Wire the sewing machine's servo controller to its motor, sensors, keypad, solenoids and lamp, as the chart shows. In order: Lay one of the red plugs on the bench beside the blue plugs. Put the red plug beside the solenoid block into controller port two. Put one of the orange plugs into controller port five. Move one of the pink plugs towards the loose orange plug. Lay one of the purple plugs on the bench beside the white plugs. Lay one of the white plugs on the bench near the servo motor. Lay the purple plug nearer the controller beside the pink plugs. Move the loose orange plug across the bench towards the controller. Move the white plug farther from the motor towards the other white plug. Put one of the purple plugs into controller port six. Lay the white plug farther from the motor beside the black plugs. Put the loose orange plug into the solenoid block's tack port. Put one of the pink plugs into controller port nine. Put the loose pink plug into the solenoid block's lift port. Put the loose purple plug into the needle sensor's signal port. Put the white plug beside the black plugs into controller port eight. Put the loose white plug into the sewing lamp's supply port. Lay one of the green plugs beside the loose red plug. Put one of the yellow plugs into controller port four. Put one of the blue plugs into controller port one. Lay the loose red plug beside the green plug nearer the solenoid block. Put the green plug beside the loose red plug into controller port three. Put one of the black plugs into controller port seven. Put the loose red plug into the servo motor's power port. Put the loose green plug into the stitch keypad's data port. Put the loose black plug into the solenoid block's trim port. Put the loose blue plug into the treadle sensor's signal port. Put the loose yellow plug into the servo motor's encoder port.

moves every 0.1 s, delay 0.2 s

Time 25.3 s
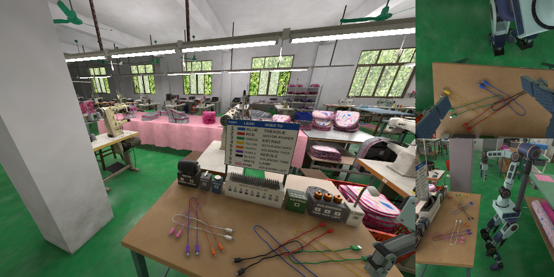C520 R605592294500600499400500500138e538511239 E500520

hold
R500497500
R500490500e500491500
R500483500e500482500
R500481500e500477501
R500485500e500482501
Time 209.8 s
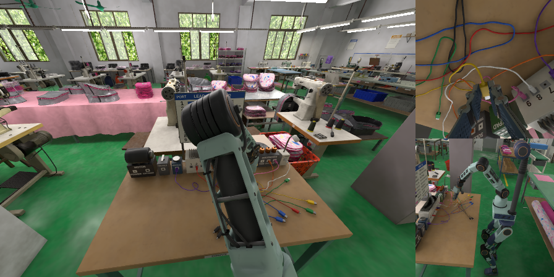C532 R546648389513594532407501536017e501527309 E494532

R437501509500481501500
R439502512500482500500
R443506518500483500500
R449510524500485501500
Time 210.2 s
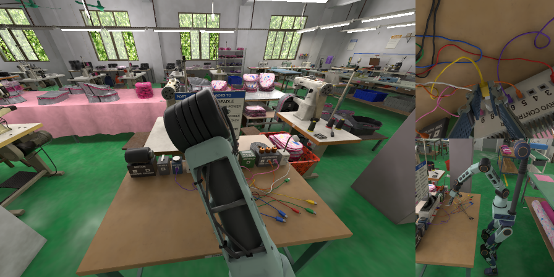C532 R519648393504594535400501509017e495527305 E494532

R458513526500487501500
R468514525500490501500e491520518
R480516521
R492516517501498501500
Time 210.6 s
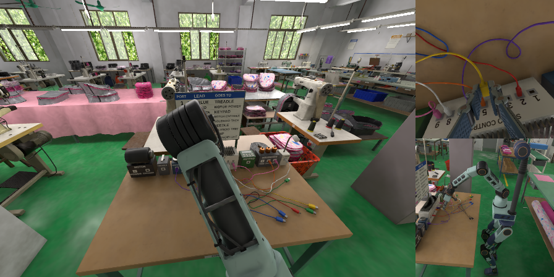C532 R502653402498594534400501491017e491532309 E494532

R499511510
hold
hold
hold
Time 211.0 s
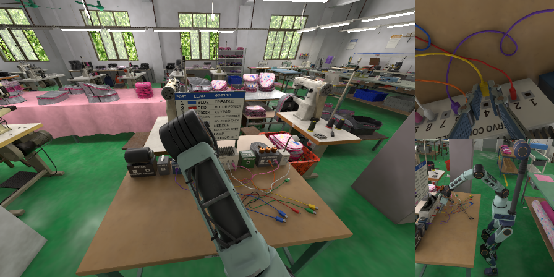C532 R498658408496594534401500488017e489539316 E494532

hold
hold
R504502509
R507504518
R506506519
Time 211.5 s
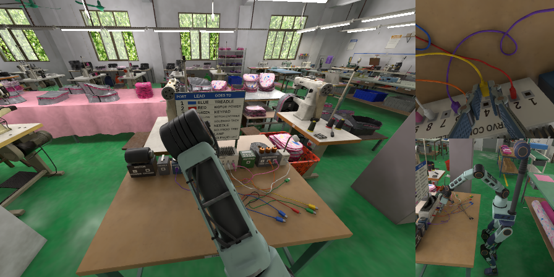C532 R499658408496594534401500488017e490539316 E494532

R502505514
R499503510
R499502509
R499502511
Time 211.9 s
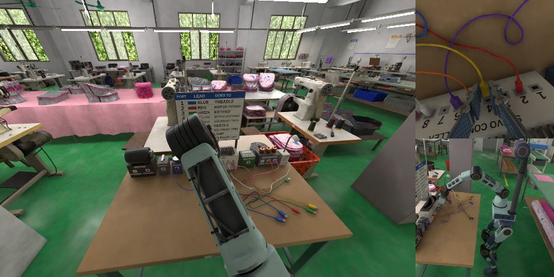C532 R500660416496594534401500488017e491544321 E494532

R498500514501500500500
R497500516
R497500515
R497500515
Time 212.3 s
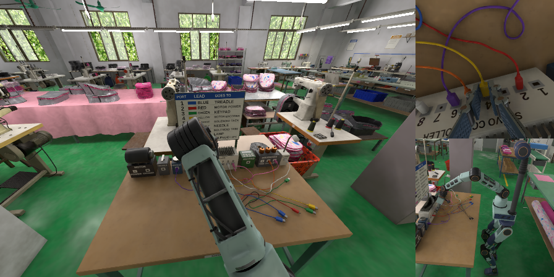C532 R500661419496594533401500488017e490547324 E494532

hold
hold
R499500504
R499500498
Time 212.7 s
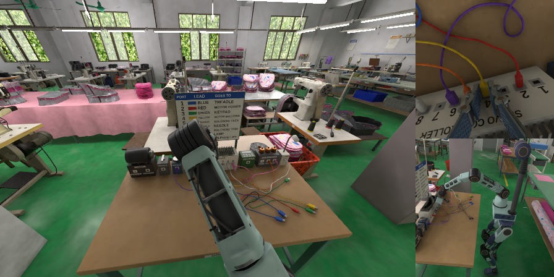C532 R500661421496595532401500488017e490549325 E494532

R500500497
hold
hold
R499499498499500500510
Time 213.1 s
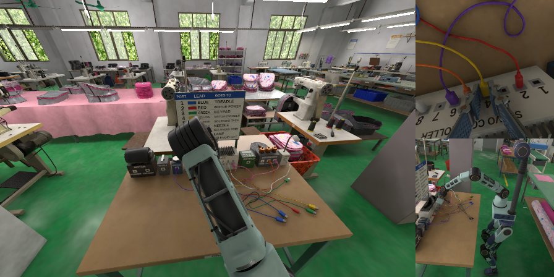C532 R500661419496594535401500488017e491547323 E494532

R499499498500500500509
hold
R500500500500500500500
R500498499
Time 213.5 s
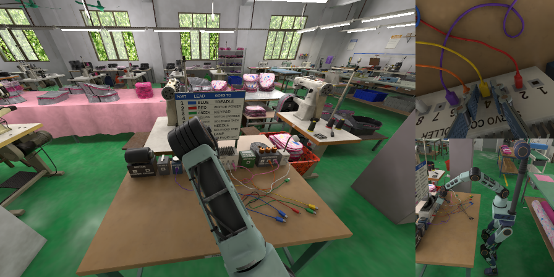C532 R500661419496594535401500488026e491546323 E494532

R501488493
R503475486500501500508e498481483
R510467478500505500500e497475475
R519470473500511500500e496475472
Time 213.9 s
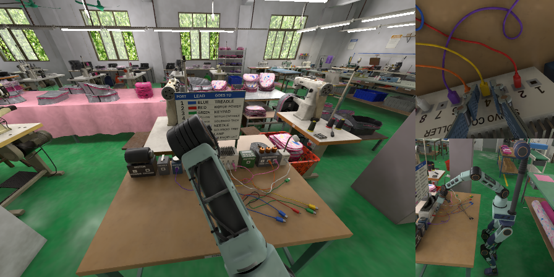C532 R500657417496594535401500488026e491545322 E494532

R535482468500522500500
R549494466499532500500
R554501465499537500500
R555502465499538500500
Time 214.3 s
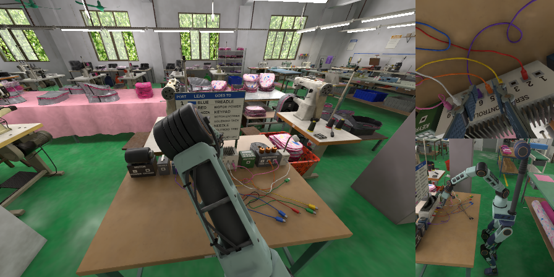C532 R511647405504594535401499512034e489534311 E494532

R557503464499539499500e480513496
R556503465499538499500e480517502
R556503464499538499500e484519507
R556502464500538499500e489520512
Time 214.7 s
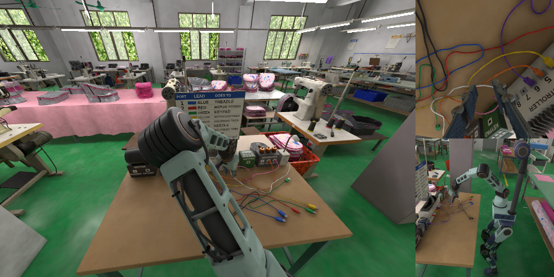C532 R535648390521594527422499563034e484535306 E494532

R557504463500539499500e494523518
R555506464499538500500e501524524
R555508464499537500500e507525529
R555510464500537500500e514526533
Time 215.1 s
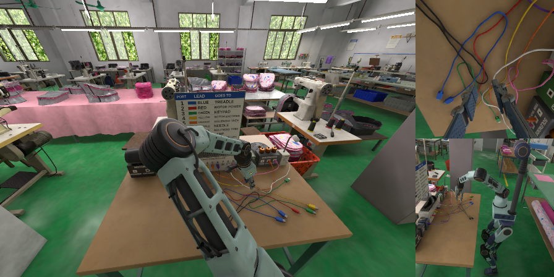C532 R559649374532594511469499595034e480542311 E494532

R552512466500535500500
R549514467499534499500
R540511474499527499500
R527507482500518500500
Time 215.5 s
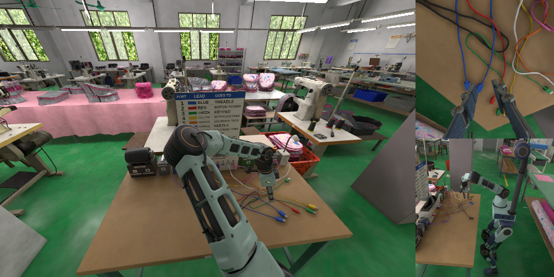C532 R582654359533594493523500597034e486553324 E494532

R513503491501509500500
hold
hold
hold
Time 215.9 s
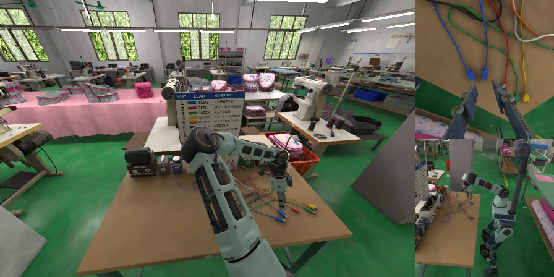C532 R592657352530594485545500589034e495559333 E494532

R502508501499508500497
R503517502500516500500
R505524504500522500500e511532518
R504526504500523500500
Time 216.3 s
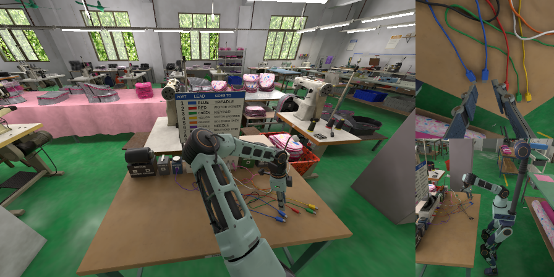C532 R593660353528594481555500583031e496563336 E494532

R503525503500517500500
R501521501501509500500
R500518500
R500516500
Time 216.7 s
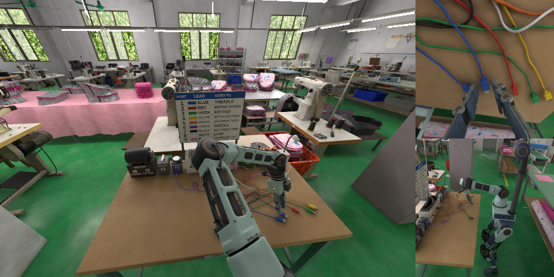C532 R594669354523594474574500567031e500573341 E494532

R501509501500500500500
hold
hold
R500502500
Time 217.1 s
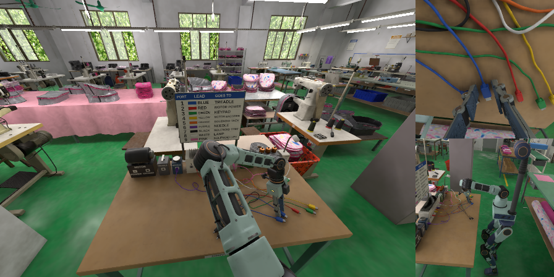C532 R594674354523594474575500566031e502576343 E494532

R500500500501500500490
R500500500501500500490
R500500501500500500469
hold
R500500500
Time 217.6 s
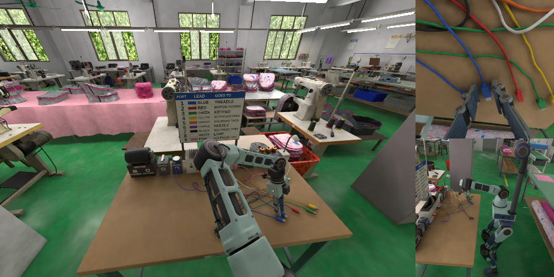C532 R594674354522594475575500566024e502576342 E494532

hold
hold
hold
hold
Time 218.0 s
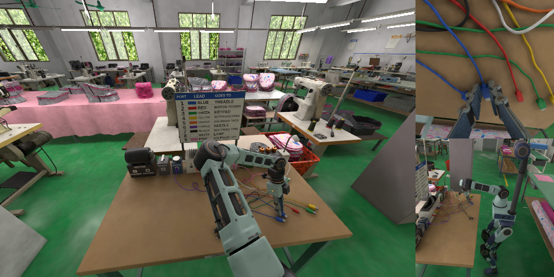C532 R594674354522594474575500566017e502576343 E494532

R499485501500497500500
R496471502500492500500e489482491
R490463504500479500500e479472483
R485464507500466499500e472463474
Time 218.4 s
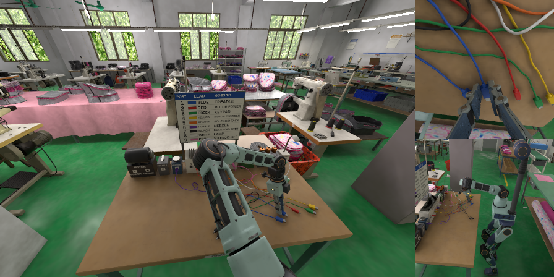C532 R594670354523594475573500569017e501575342 E494532

R480465508499460499500e473456467
R475467510499459499500e475455462
R463474513499460500500
R450484516499463500500
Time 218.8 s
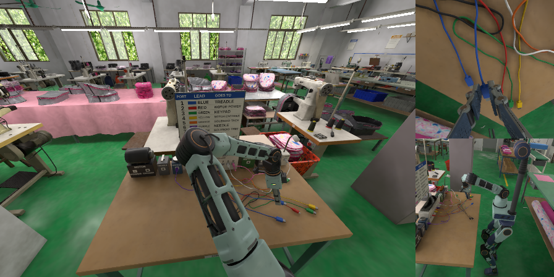C532 R586654357533594490530500595017e491558331 E494532

R441492518499466500500
R437498518500469500500e479480460
R437500518500471500500
R437500518499472500500
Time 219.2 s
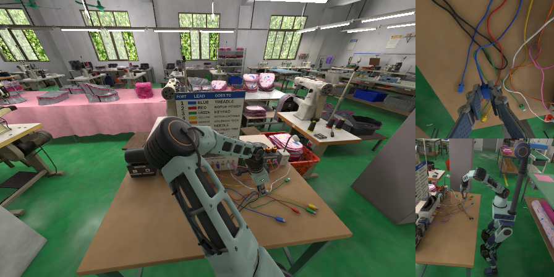C532 R560648365533594510470500596017e479540308 E494532

R435500519499471501500
R436500518500471501500
R436500518500471501500e499489479
R437500517500472501500e500492485
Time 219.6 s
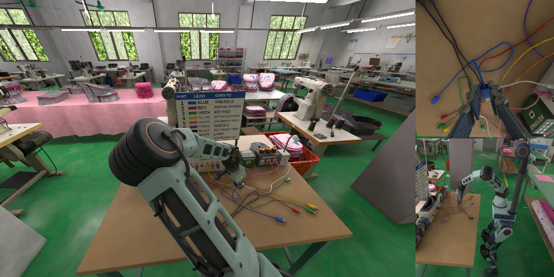C532 R536648372527594521437501578017e475536298 E494532

R435501518500471501500e503492490
R435501518500471501500e504493495
R437501519500472501500e505496501
R439502522500472501500e505499507
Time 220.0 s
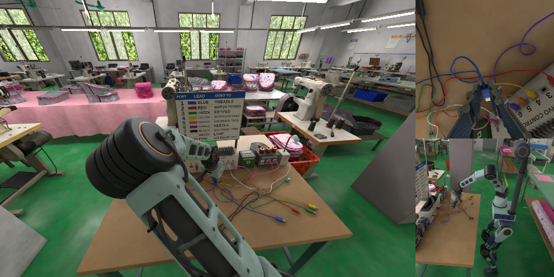C532 R505649380514594531408501539017e475532290 E494532

R446505527500474501500e504506516
R452509531500477501500
R461513533500482501500
R470516531500486501500
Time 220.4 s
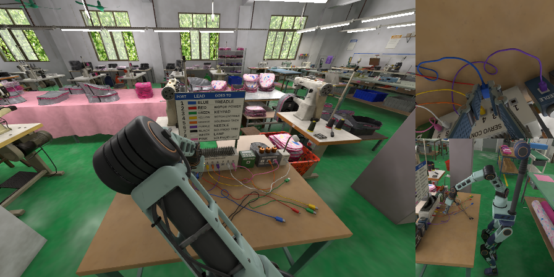C532 R483650390503594533400501505017e475534293 E494532

R482518525501492501500
R494517518501497501500
R500510510
hold
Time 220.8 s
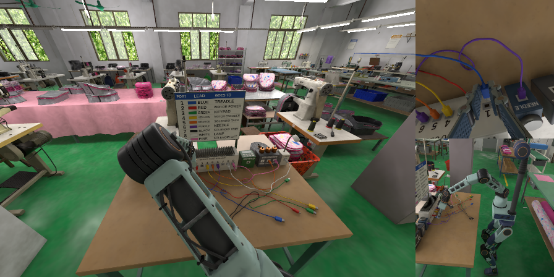C532 R472657402496594533401501488017e474543306 E494532

hold
hold
R505502509
R508504518
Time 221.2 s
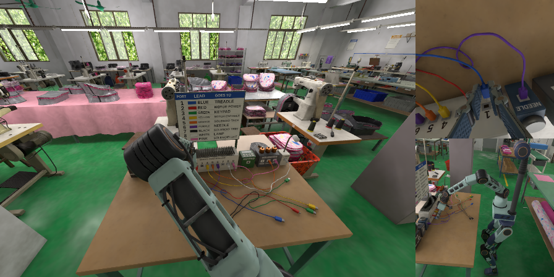C532 R472658403496594534401500488017e475544307 E494532

R507506519
R502505514
R500503510
R499501509
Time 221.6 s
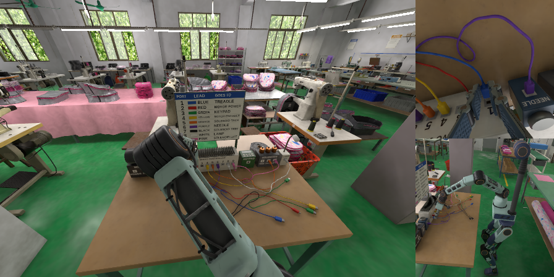C532 R474660410496594533401500488017e476547311 E494532

R499501511
R498501513
R498501515
R498501514
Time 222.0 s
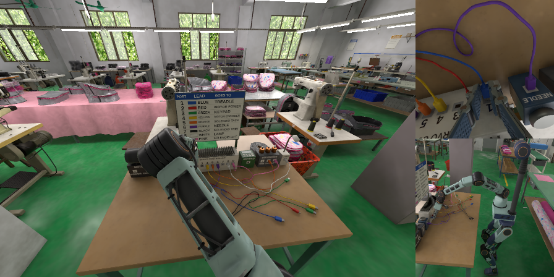C532 R474660414496594533401500488017e476550315 E494532

R498501512
hold
hold
R499501504e497500498
R499500498
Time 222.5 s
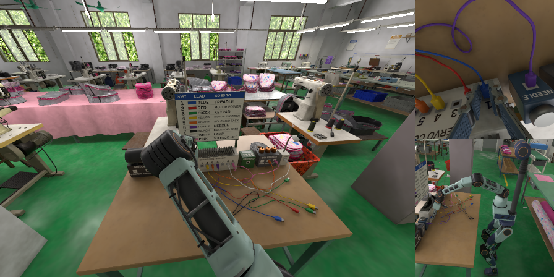C532 R473660416496595532401500488017e476553317 E494532

R500500498
R500500498
hold
hold
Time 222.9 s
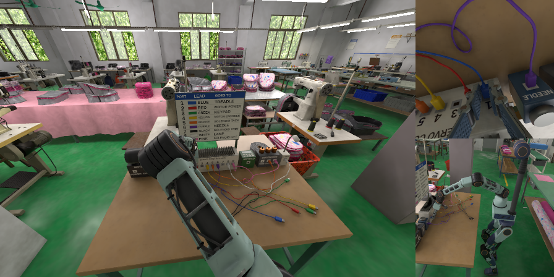C532 R474661415496594534401500488017e476552315 E494532

R500500498500500500510
R500500498500500500509
hold
hold
R500493496
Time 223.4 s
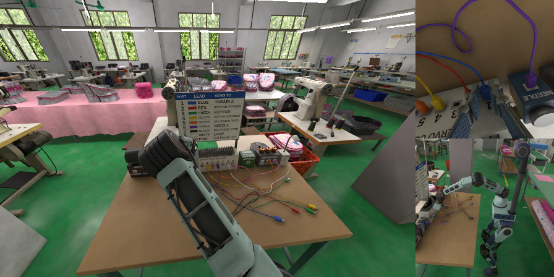C532 R474661415496594534401500488026e476551315 E494532

R501481490
R506471483500503500504
R515467478500507500500
R529474477500513500500
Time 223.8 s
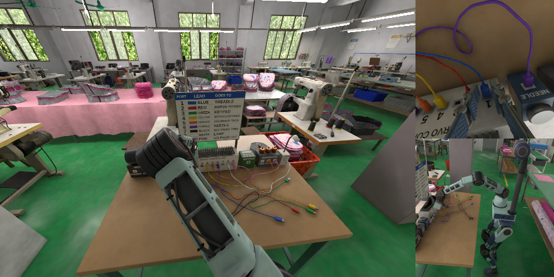C532 R474657412496594534401500488026e476548312 E494532

R547487478499522500500e498487481
R559498479499528500500e494497488
R562502479499531500500
R562502478500531499500
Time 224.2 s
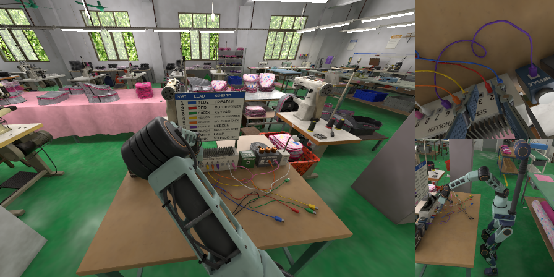C532 R489647402504594534401499513030e476538302 E494532

R561502479500530499500
R562502478499531499500
R561502479499530499500e495513509
R561502479500530499500e496515513
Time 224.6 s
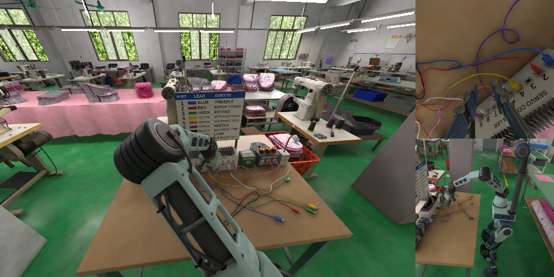C532 R516647393518594529417499555030e475539302 E494532

R561502478500530500500e500515517
R561502478500530500500e504515522
R561502478499530499500
R561503478499530499500
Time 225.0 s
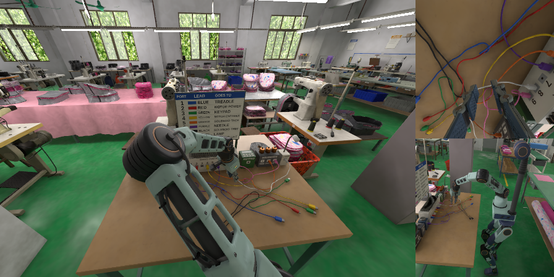C532 R542648383529594518449499586030e476544309 E494532

R561503478500530499500
R560504479500530500500
R560506478500530500500e527524536
R560509478500530500500
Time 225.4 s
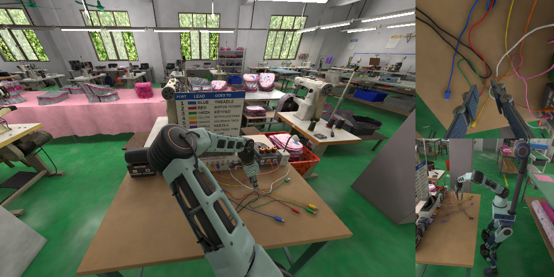C532 R565649375534594505487500599030e481550318 E494532

R559510478500530499500
R559510478500529499500
R557511479500528500500
R549509482500524500500e545521522
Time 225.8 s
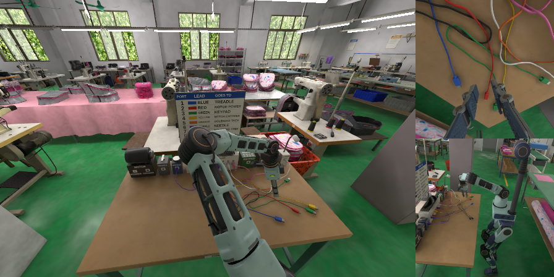C532 R594653364531594487538500593030e500562337 E494532

R537507486500518499500e534518515
R521504492501511499500e520511508
R509501497
hold
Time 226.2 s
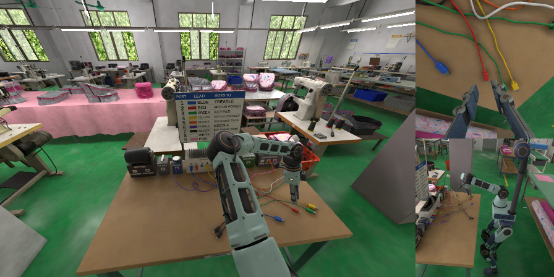C532 R612656358526594477564501577030e514568344 E494532

hold
hold
R500516499500498500500
R500530498500496500500
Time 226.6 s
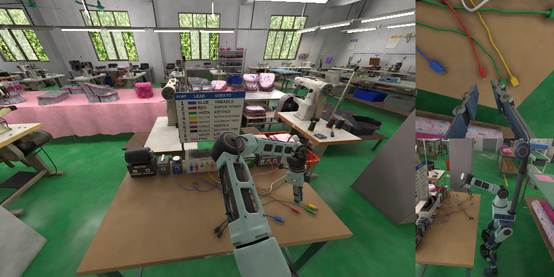C532 R614657357525594477567500574030e516569344 E494532

R500533498
R500527498500498500500
R500523499
R500519500
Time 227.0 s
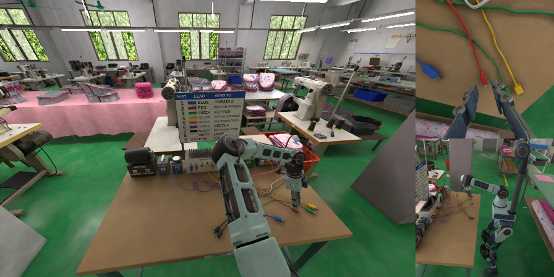C532 R614666357526594478564500577030e517573345 E494532

R500511500e499510502
Re498506501
hold
hold
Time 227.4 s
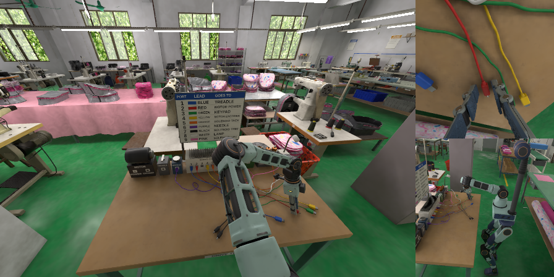C532 R615674356526594478563500577030e518577347 E494532

R500502500
R500500500500500500490
R500500500500500500490
R499500500500500500470
R500500500
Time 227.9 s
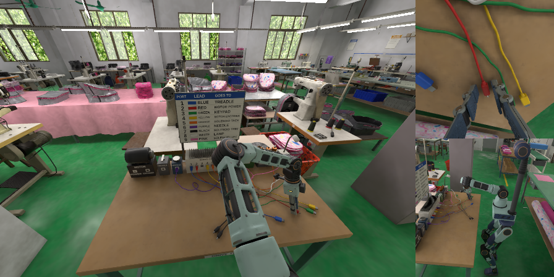C532 R614674356526594478563501577028e518577347 E494532

hold
hold
hold
hold
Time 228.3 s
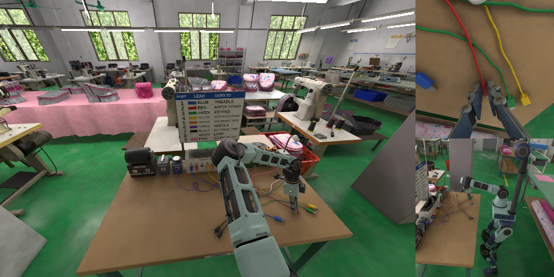C532 R614674356526594478563500577013e518577347 E494532

R498486502500499500500
R495471506500496499500
R486460516500488500500
R477457526500480500500
